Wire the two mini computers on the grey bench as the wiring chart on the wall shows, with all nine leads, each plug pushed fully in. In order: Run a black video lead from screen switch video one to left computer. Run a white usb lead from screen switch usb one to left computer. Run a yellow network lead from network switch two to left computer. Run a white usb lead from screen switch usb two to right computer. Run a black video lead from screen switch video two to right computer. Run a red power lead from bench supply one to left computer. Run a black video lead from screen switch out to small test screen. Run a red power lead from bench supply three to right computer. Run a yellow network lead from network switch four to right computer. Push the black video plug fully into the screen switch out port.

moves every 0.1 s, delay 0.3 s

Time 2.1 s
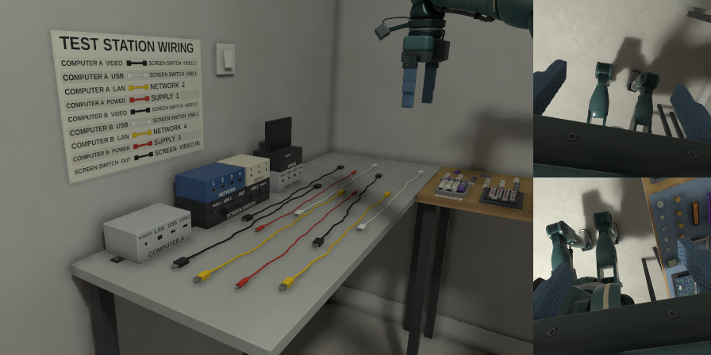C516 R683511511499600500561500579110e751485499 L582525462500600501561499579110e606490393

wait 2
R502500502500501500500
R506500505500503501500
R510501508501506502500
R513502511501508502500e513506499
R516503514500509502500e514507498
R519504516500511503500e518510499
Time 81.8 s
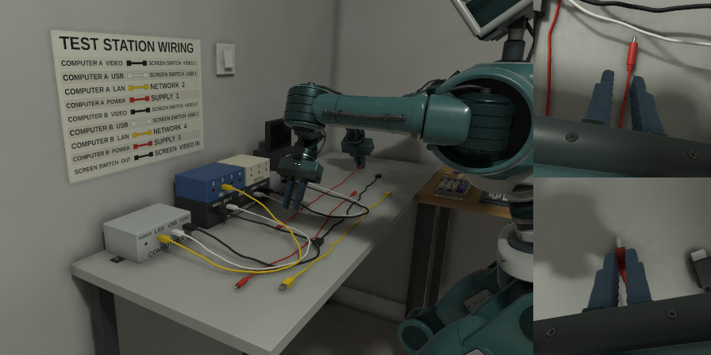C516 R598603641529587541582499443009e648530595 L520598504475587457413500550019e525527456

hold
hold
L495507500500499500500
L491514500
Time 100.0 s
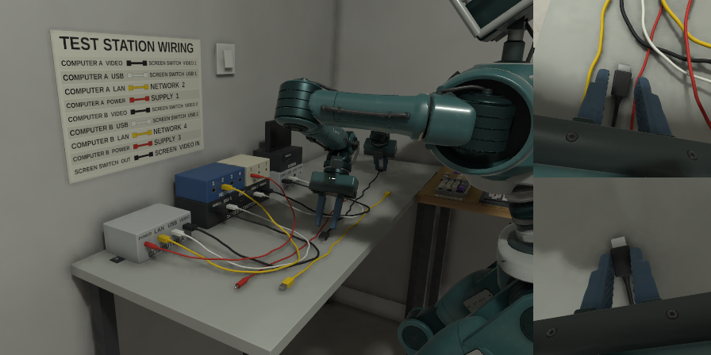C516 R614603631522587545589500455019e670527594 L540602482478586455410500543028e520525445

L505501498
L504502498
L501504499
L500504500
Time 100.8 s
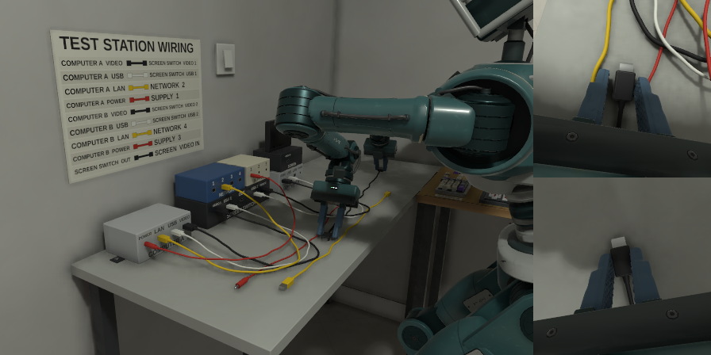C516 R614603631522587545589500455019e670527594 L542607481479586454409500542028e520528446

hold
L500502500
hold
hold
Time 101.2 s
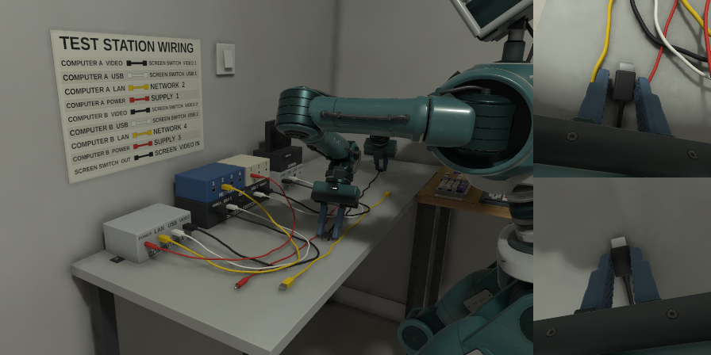C516 R614603631522587545589500455019e670527594 L542607481479586454409500542027e520528446

hold
R500488498 L502490501
R500475495 L503476502500501499500
R499464489500497500500 L501464504500505500500
R497458483500494500500 L500459505500510500500
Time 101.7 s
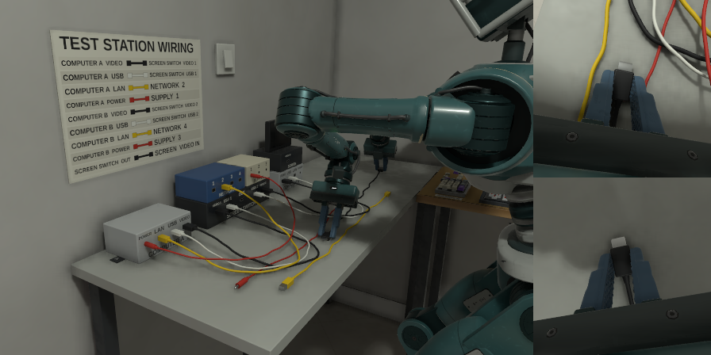C516 R614603631522587545589500455019e670527594 L541607481479586454409500542019e520528446

R494458478500490499500 L500458505500514500500e505462500
R490460473500486499500 L499459504500517500500e509456501
R487464468500484500500 L498460505499518500500e511455498
R485469465500484500500 L497461505499518500500e510463493
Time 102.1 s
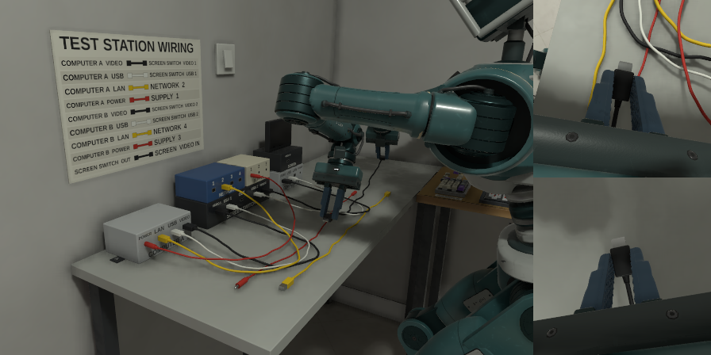C516 R613588626520587546591501459019e675525592 L542593483476587456413500549019e520520445

R483471464500484499500 L496460505500518500500e507471488
R482472463500483499500 L495461504500518500500e509471486
R482473462499483500500 L495461504500518500500e512468485
R482473462499484500500 L495461505500518500500e510474483
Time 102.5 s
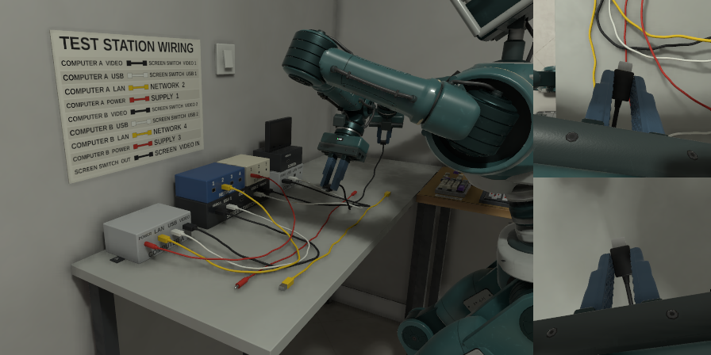C516 R608572612509586550598501482019e678522591 L542575485464586464430500571019e524502444

R482472462500484500500 L492462507500518500500e506483483
R481473462500483500500 L488466509500517499500e503490483
R481473462499483500500 L481474514500517500500e501496487
R480474463499483500500 L474485519500518500500e497502491
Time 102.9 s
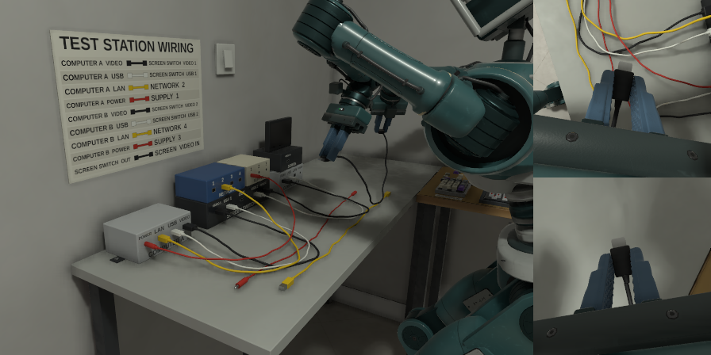C516 R600559596496586550600500507019e673516592 L540557487456586476453500588019e529489437

R475477465499483500500 L471500520500519500500
R467482467500483500500e469477495 L470512520500519500500
R459493475500484500500e467483495 L471520519500518500500
R454503485499483500500e468493496 L472523518500518500500
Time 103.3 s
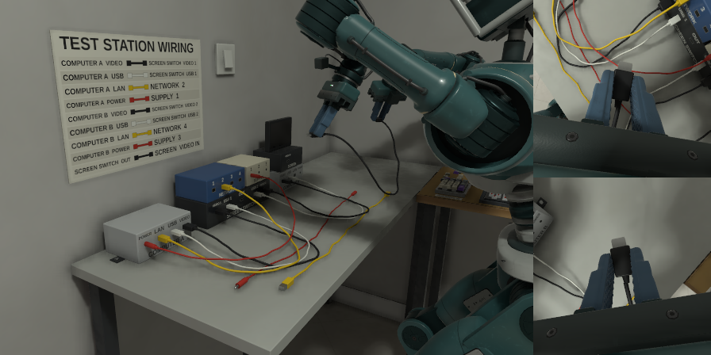C516 R591547579483586548594500533019e664508592 L532545493451587489478500598019e529487431

R452512495499483500500e472502499 L473525518500519500500e488524495
R452518502500483501500e475508500 L474525517500519500500
R453523505500483501500e478512501 L475527516501518500500
R455525508500483501500e480514501 L476528516501518500500
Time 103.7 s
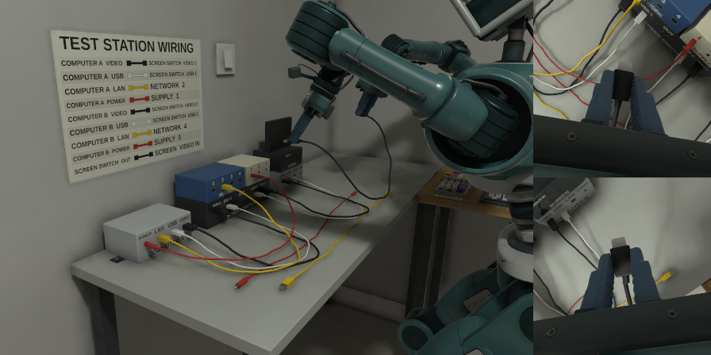C516 R577543568474587543585499553019e649500590 L520551500450587501503501600019e524494429

R457527510500483501500e482515501 L477530515500519500500
R460529512500484501500 L479532514500518500500
R463532514500490501500 L479535514501513500500
R467533515 L479538513501508500500
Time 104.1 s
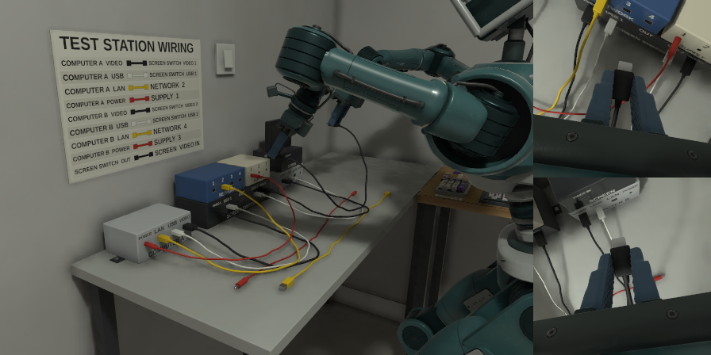C516 R553552569463587533565500576019e638505589 L507564509453587516534501594019e520504427

R475528513 L484533510500504500500
R485520510 L490523507
R494510506 L496512504
R499504503 L499504501
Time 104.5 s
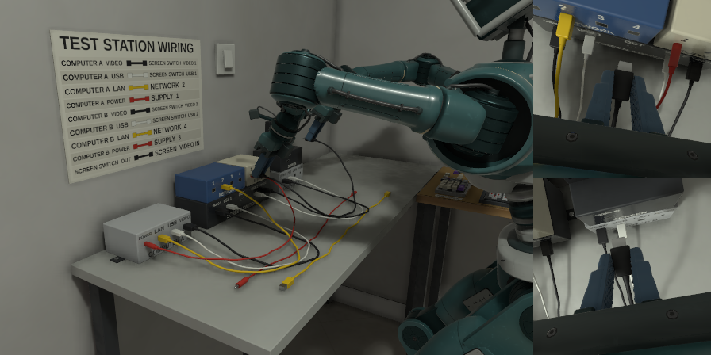C516 R536565574457587526553500585019e629512589 L497579515457586526552501585019e518514428

hold
hold
hold
hold
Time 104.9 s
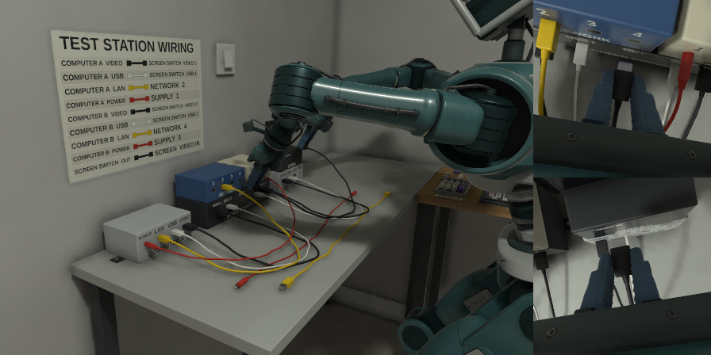C516 R532571576457586527553500585019e626514588 L494586517457586526553501585019e517517430

R497510498499500499500 L502510502
R495520496499499498500 L503520505501500500500
R493524496499499498500 L502524506501501500500
R493522497499500499500 L501521506
R494516499499500499500 L499516505
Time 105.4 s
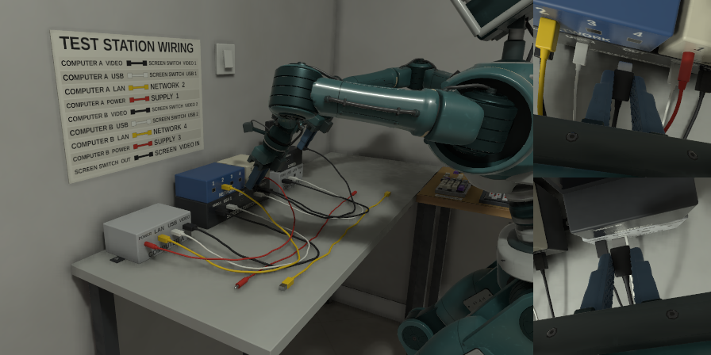C516 R532572576458587526553500585019e625515588 L495587517457586526553501585019e517518431

R494511502 L495511504
R493506504 L494505504
R493502504 L493501505
R493499504 L493500505
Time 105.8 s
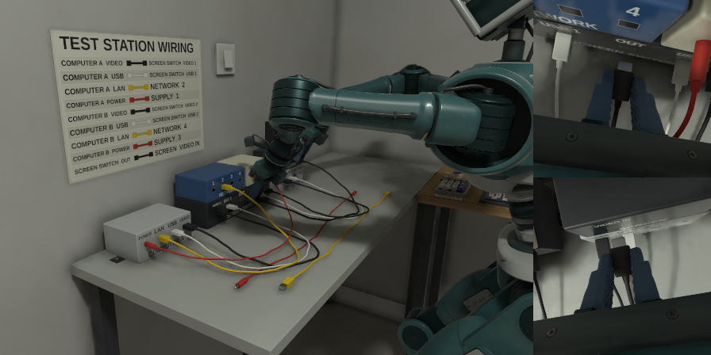C516 R529581575459588525553500585019e621519587 L495596520457586527554500584019e517523434

R493499504 L493500504
R492500505 L493500504
R491500507 L492499506
R489499508 L490498507501500501500
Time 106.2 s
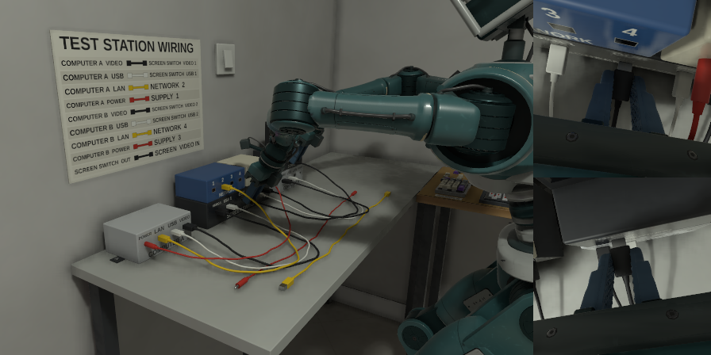C516 R526583577460588524552500585019e618521586 L492598522457586527554500584019e517525436

R488499509 L488498508
R490499507
L493498505
R495500504 L497499502
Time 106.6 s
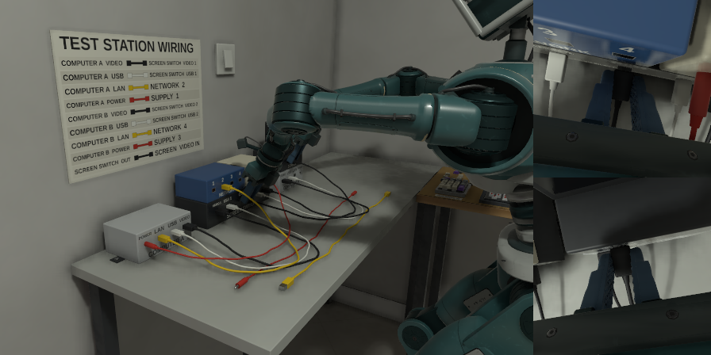C516 R524583578461589524552500585019e616521585 L490598523458587526553500585019e518525438

R499501502 L501500500
R500501501 L502500499
hold
hold
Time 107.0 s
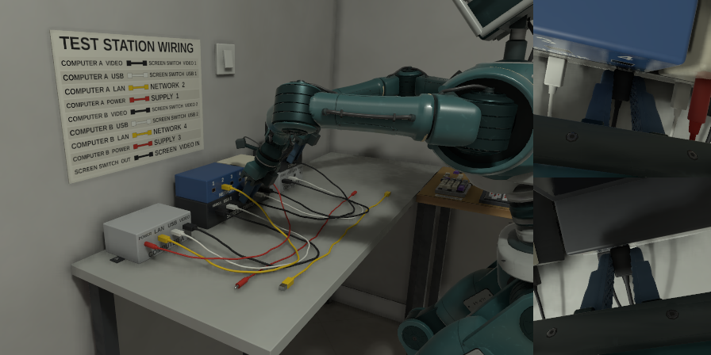C516 R524583578462590523553500585019e616521585 L490598523458587526553500585019e518526438

R492500506
R487499509
R486499510
hold
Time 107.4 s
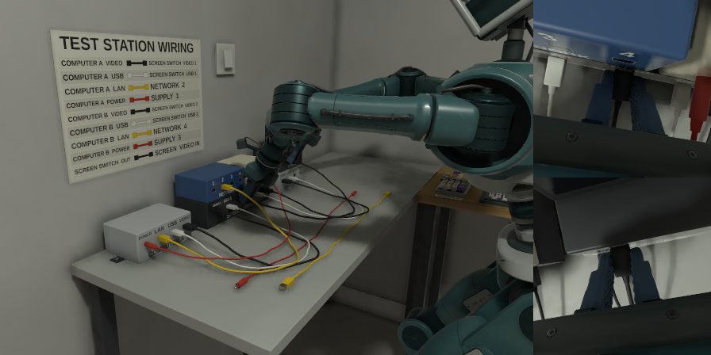C516 R524583578460588524553500585019e617521585 L490598523457586528554500584019e517526437

hold
R487501510
hold
R488500509
R493501506
R498501502
R499501501
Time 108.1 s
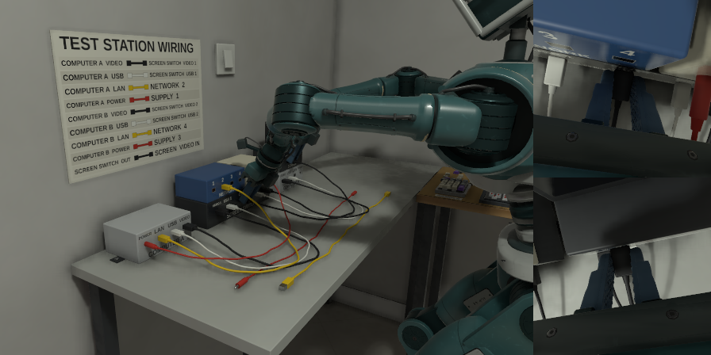C516 R524583578463590523553500585019e616521584 L490598523457586528554500584019e518526437

hold
hold
R503501499e503496501
R507500496
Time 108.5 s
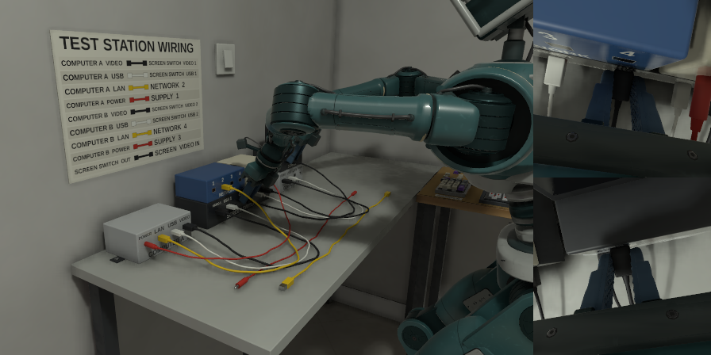C516 R524583578461589524553500585019e617521585 L490598523457586528554500584019e518526437

R514498493
R518493491
R513486497
R506482502
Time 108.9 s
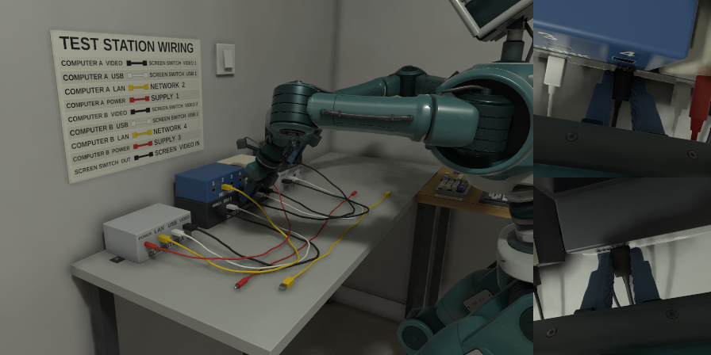C516 R524583578459588525552501585019e618520585 L490598523457586528554500584019e517526437

R504480503
R504481503
R503485503
R502490503
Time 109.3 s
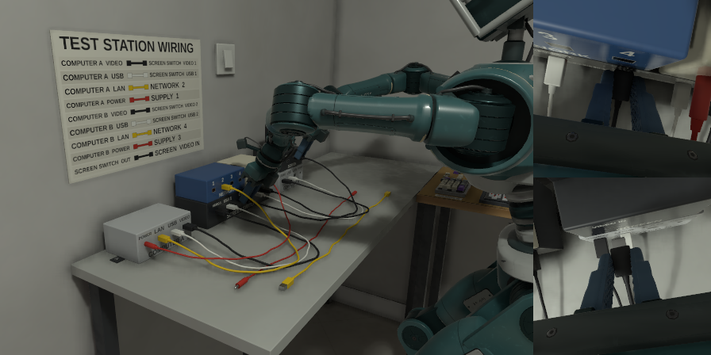C516 R530578576459588524552500585019e623517587 L490598523457586528553500584019e518526437

R501494501
hold
hold
hold
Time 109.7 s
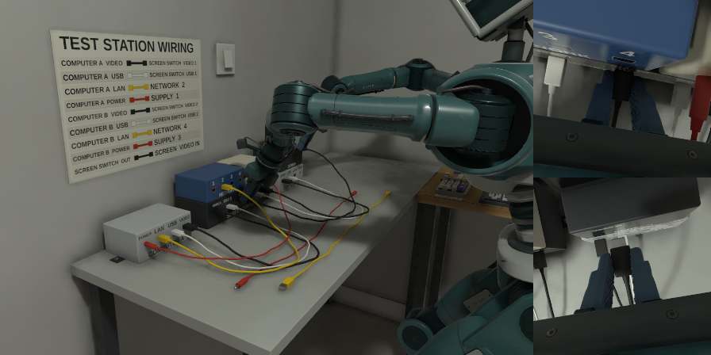C516 R532572577460588524552500585019e625515588 L490598523457586528554500584019e518526437

R498510497
R496520495
R494523494
R494522495
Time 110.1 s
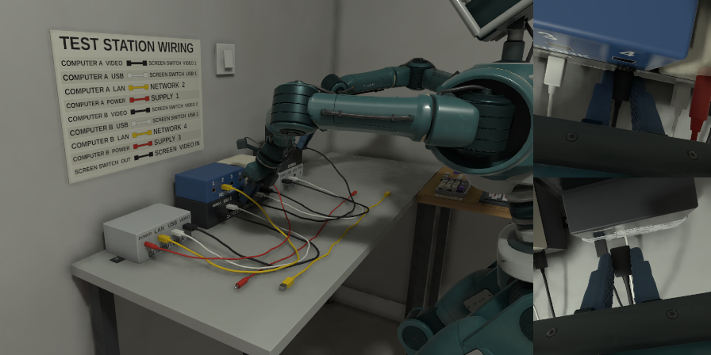C516 R532571577460588524552500585019e625514588 L490598523457586528554500584019e518526437

R494516498
R495510502
R494505503
R493502504
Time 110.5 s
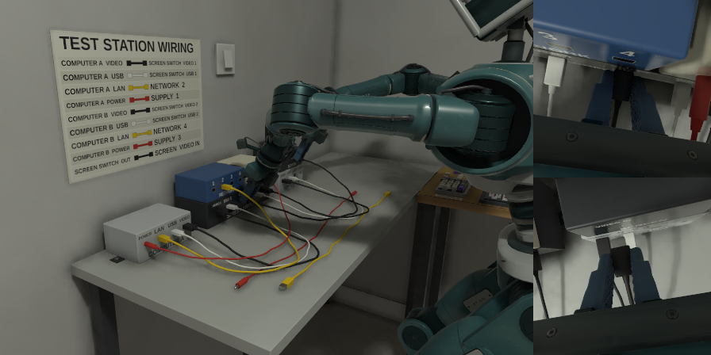C516 R529580575460588524552500585019e621519587 L490598523457586528554500584019e518526437

R493500504
R493499504
R492500505
R490499506
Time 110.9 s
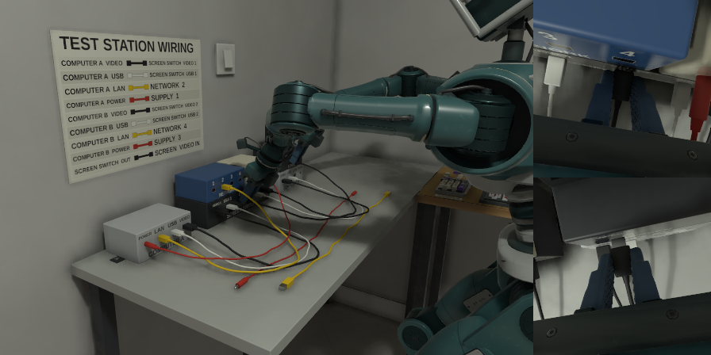C516 R526583576460588524552500585019e619520586 L490598523457586528554500584019e518526437

R488499508
R487499508
R487498508
hold
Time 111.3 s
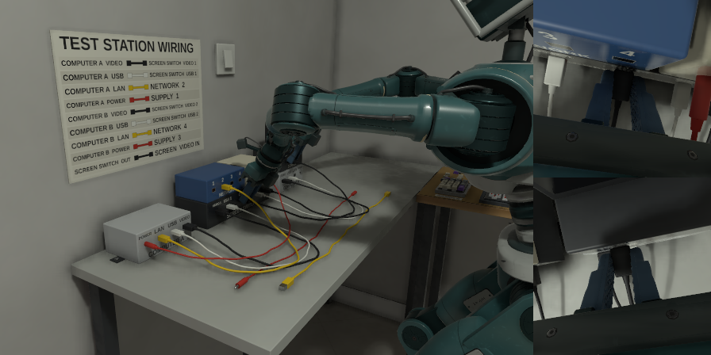C516 R524583578462589524553500585019e617521585 L490598523457586528553500584019e518526437

R488499508
R488500508502499505500
hold
hold
R493500505
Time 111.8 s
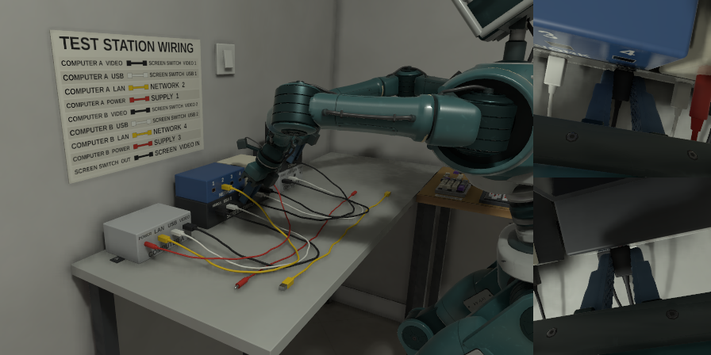C516 R524583578463590523553500585019e616521584 L490598523457586528553500584019e518526437

R498501502
R498501501
hold
hold
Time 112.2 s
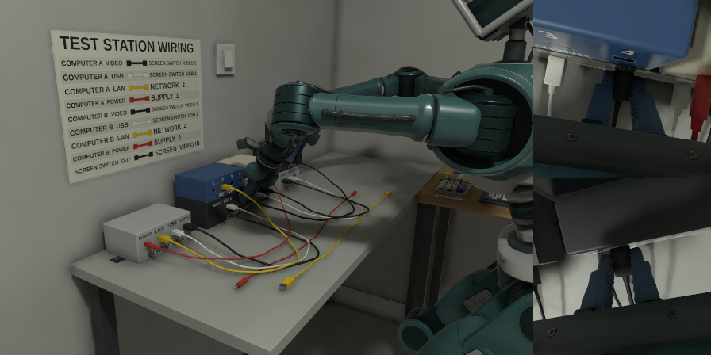C516 R524583578462589524553500585019e616521584 L490598523457586528554500584019e518526437

R492500505
R487499508
R486498509
R486498509
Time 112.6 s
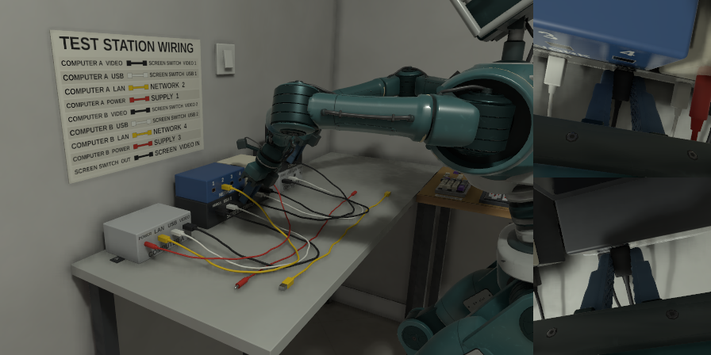C516 R524583578460588524553500585019e617521585 L490598523457586528554500584019e518526437

R486499509
R486500509
hold
R487500509
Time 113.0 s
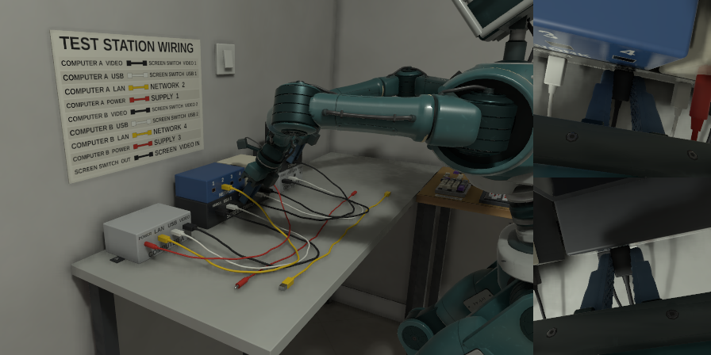C516 R524583578463590523553500585019e616521584 L490598523457586528554500584019e518526437

R492500505
R497501502
R498501501
R498501501
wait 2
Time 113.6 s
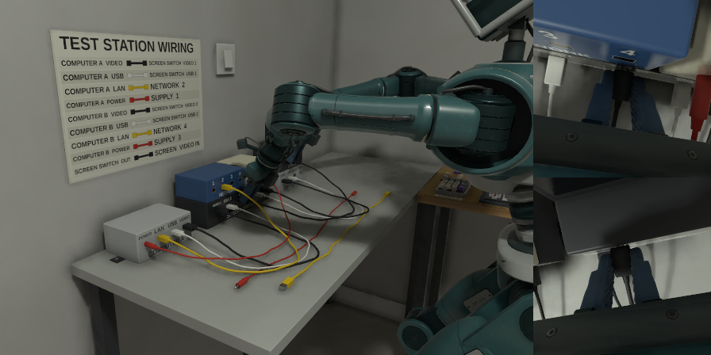C516 R524583578462589524553500585019e617521585 L490598523457586528554500584019e518526437

R498501501500499501510 L501499500500500500510
hold
hold
R500499500500500500500 L500500500
R503494498 L503495498
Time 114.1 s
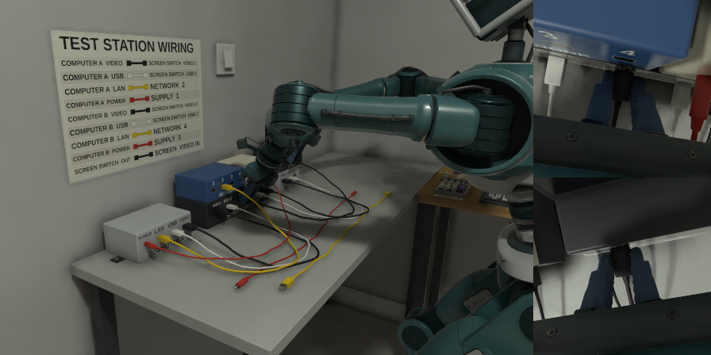C516 R524583578460588524552501585022e617521585 L490598523457586528554500584021e518526437

R508486495e506489502 L507484494
R515481493501503500500 L511472489500499500500
R520481493501508500500 L512463483500496500500
R522485493500512500490 L509464477499492500490e501475481
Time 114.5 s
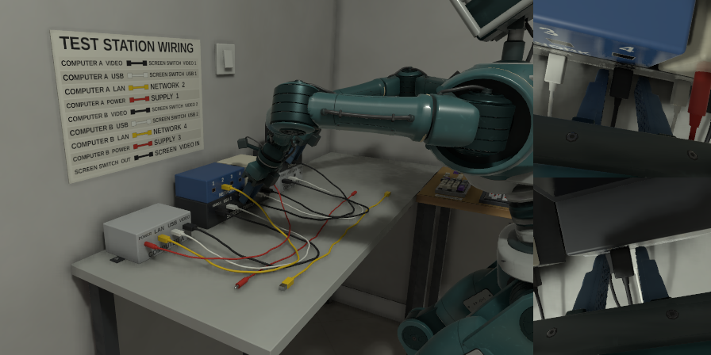C516 R524583578460588524552501585029e618521585 L490598523457586528554500584029e517525436

R522490493500514500500 L504470471499486499500
R522494494500516500500 L501479466500482499500
R522497494500517500500 L501487462500481500500
R522499494501516499500 L501493461499481500500
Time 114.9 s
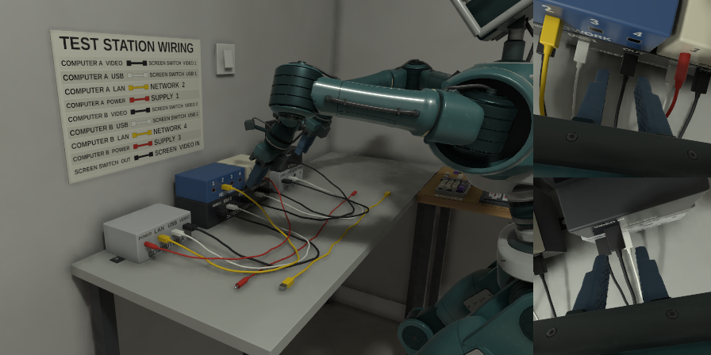C516 R532575574462588529561501579029e622515587 L495582515455586525548500588027e517516429

R522500494501516499500 L501496460499481500500
R522500494500517500500 L501499459500482500500
R522501494500516500500 L501499459500482500500
R522501495500516500500 L501499459499481500500
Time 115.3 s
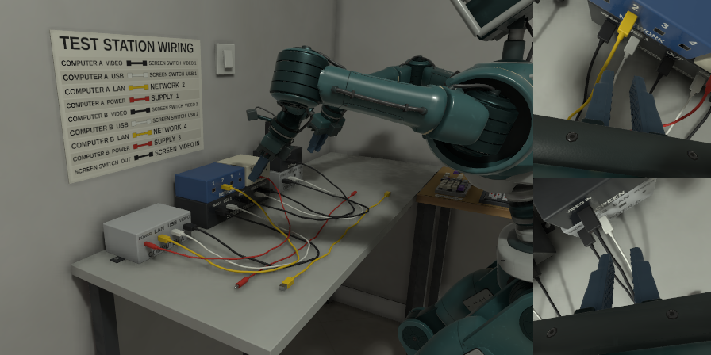C516 R541573572469588536577501564019e624513587 L496576501451586514526499597019e518511420

R523501495500517499500 L501499459499481500500
R523501494501516499500 L501499459499482499500e505498477
R522502494501516500500 L501500459500482499500
R522504495500517500500 L501500460500482500500
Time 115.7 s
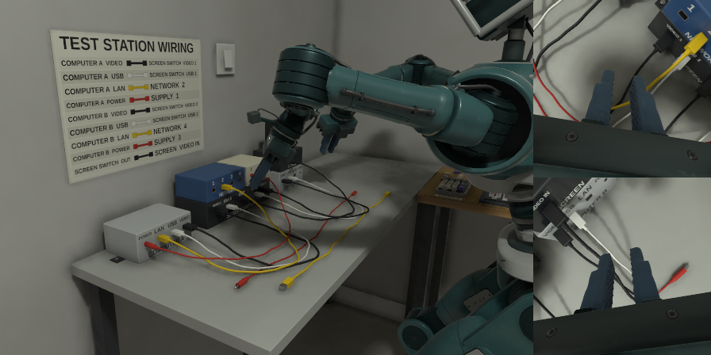C516 R552573569480587544592501540019e624512587 L496575481449586497494499600019e519511409

R522506496500517499500e498500499 L501499460499481500500
R521509497500516499500e498500499 L501499460499481500500
R519512497501516500500 L501499459499482500500
R517515499501516500500 L501502459500482500500
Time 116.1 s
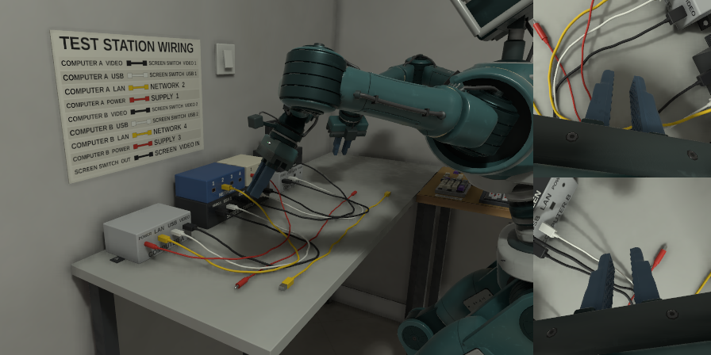C516 R562574566492587548599500515019e624512587 L497575463452586484467499594019e521511398

R513518500500516500500 L501506461500482500500
R510520501500517500500 L500513464499482500500
R507521503500516500500 L498522469499481500500
R505523504500516500500 L497530476500482500500
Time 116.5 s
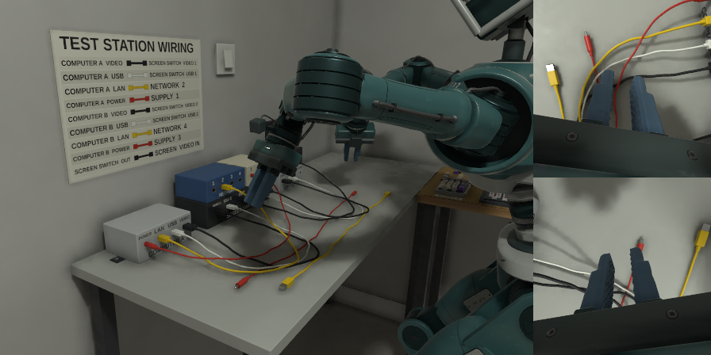C516 R571579565505587549600500490019e623513587 L497575444459586471441499581019e525514387

R504523504500516500500 L496536483500483500500
R503522503500513500500 L496535489500487500500e495507507
R502520503500507500500 L497529494500494500500
R502514503 L498519497
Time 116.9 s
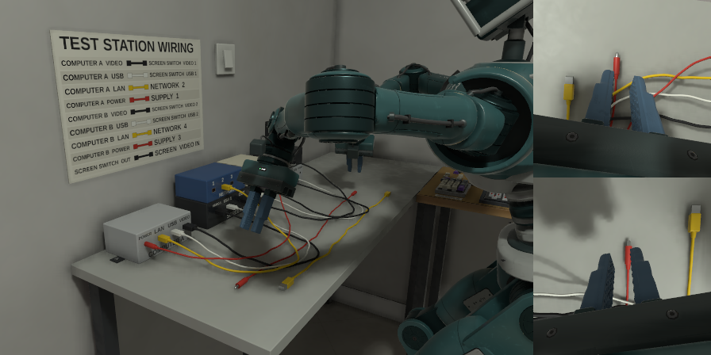C516 R575589566517587547594500465019e620519587 L496584431469586460421500561019e528519381

R501506501
R500501500 L500501500
hold
hold
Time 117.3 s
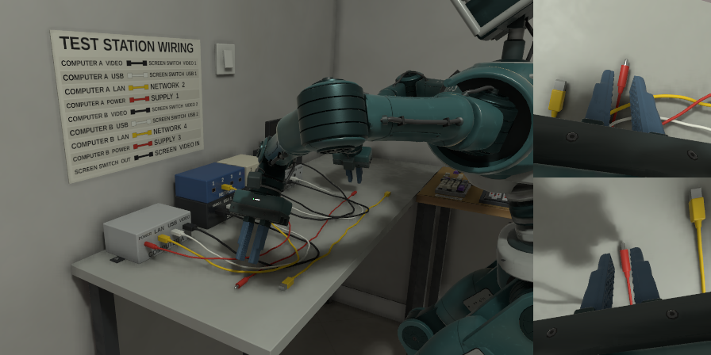C516 R576597568523587544589500454019e619524586 L495597427474586457414500551019e526522383

R499508500500502500500 L497507498
R499516500500504500500 L494514496
R499518500500504500500 L494519496
R500517500500503500500 L497519498
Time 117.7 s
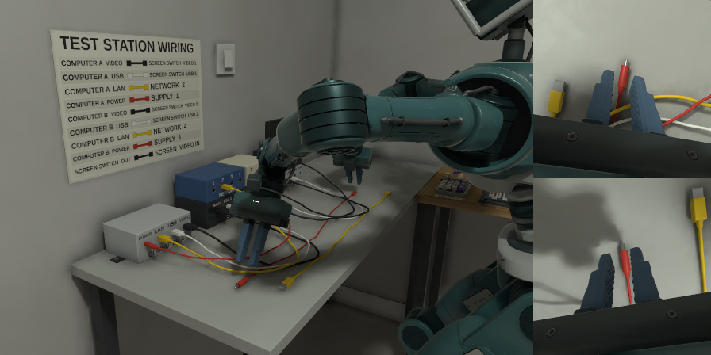C516 R576598568523587544589500454019e619524586 L494597427474587457414500551019e526522383

R500514500 L499514499e499509501
R500510500 L500509499e500509500
R500504500e498500499 L500505499e500505499
hold
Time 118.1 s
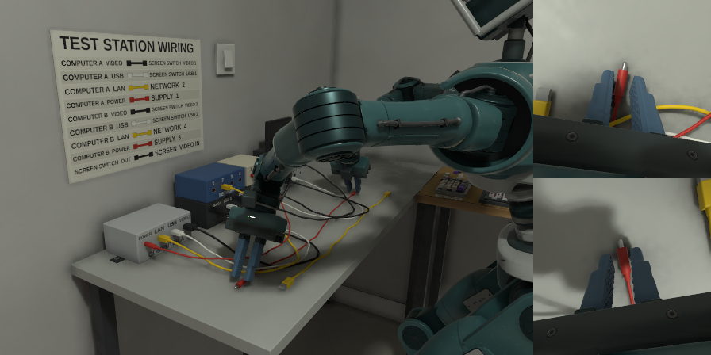C516 R575606568526587543586500449019e617528585 L492605426474586457414500551019e525525384

hold
R500501500500501500481 L500501500500500500481
hold
hold
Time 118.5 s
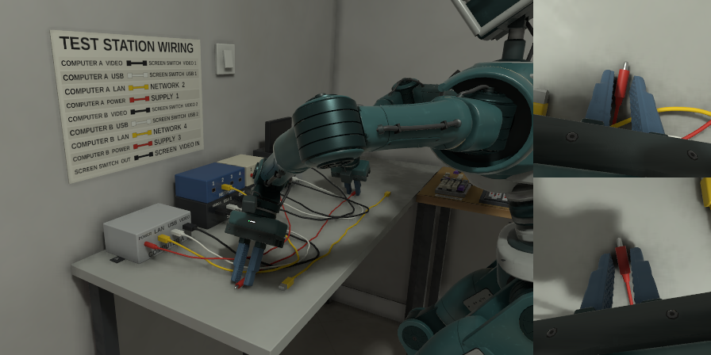C516 R575607568525587543586500449019e617529585 L492607425474586457414500551019e525527384

hold
hold
hold
R503491499 L502492499
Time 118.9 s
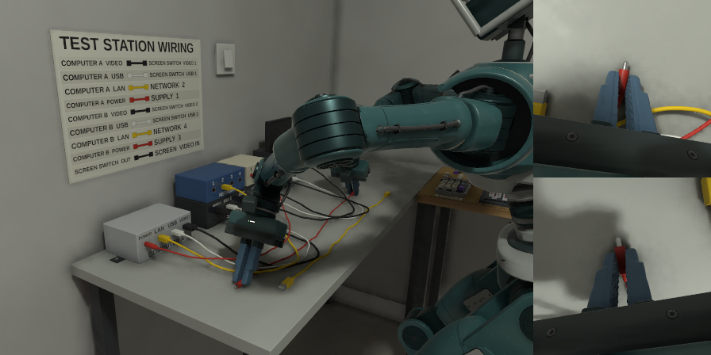C516 R575607568525587543586501448010e616529585 L492607426474586457414500551009e525527384

R506480497 L504482498
R512471492 L511473495
R520469486 L518471491499501500500
R525470482500499499500e509482503 L523472488
R528473480500499499500e507474500 L526473487500502499500
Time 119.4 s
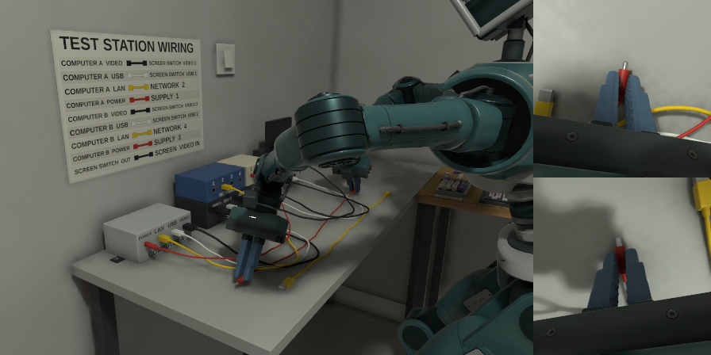C516 R576605568526587543586500448010e618527586 L493605425474586457414500551009e526526382

R530477479e506477499 L528476486
R532479477e505478498 L529478485500502500500
R533481477500500499500e502475495 L530479486
R530482479500498499500 L529481490499502500500
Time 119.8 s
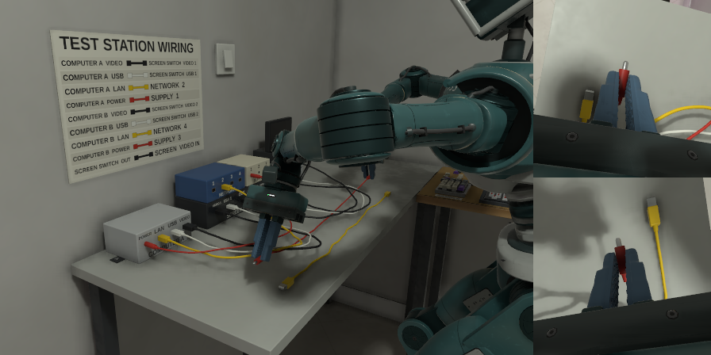C516 R587590560525587543586500449010e622518587 L503591420473587458416500554009e533525372

R512481493500492500500 L520485513499508499500
R494480510500487500500 L511487538499514499500
R486480517500484499500e516480500 L509488550499517500500e465477542
R485480517500483499500e518477499 L511487551500517500500e468476545
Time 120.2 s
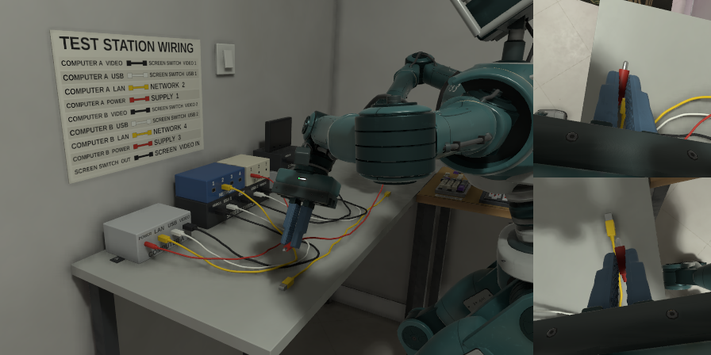C516 R600581550524587544587500451010e624509586 L516581414471586459417500556009e542526363

R485480517500483500500e520485501 L513487549501517499500e474478546
R484481518500483501500 L515487549501518499500e479479547
R482483519500483501500 L516487549501518500500e485472550
R481485519500483500500 L517487548500518500500e490471551
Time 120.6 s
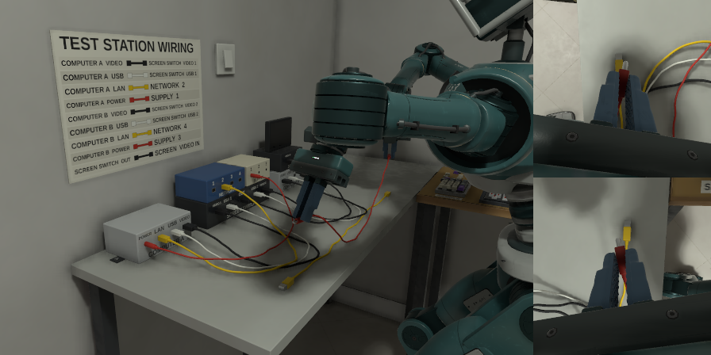C516 R597573554516587548595500469010e631501586 L521576431463586464431501572009e529518379

R480489519500483500500 L517487548500518499500e494478549
R478493519501483500500 L517487549501518499500e497484546
R477497519501483500500 L516487548501518500500e500486544
R477501519500482500500 L515487549500518500500e503487543
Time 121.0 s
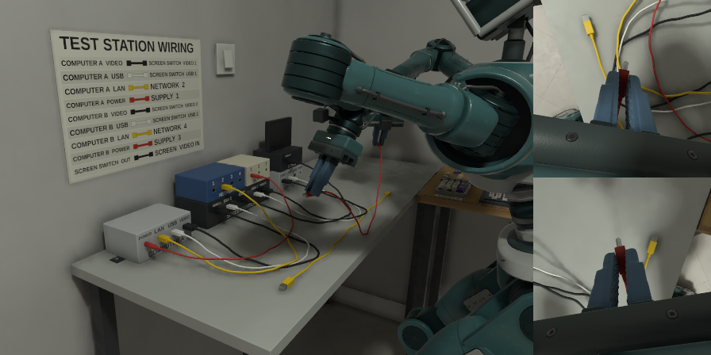C516 R590565562502587550600500495010e640499588 L528570452455586476453500588009e521506402

R477505519500483500500e509514507 L513487550500518500500
R476508518500483500500 L511489552501518500500
R476510516500483500500 L504493552501518500500
R477511515500483501500 L497497553501518499500
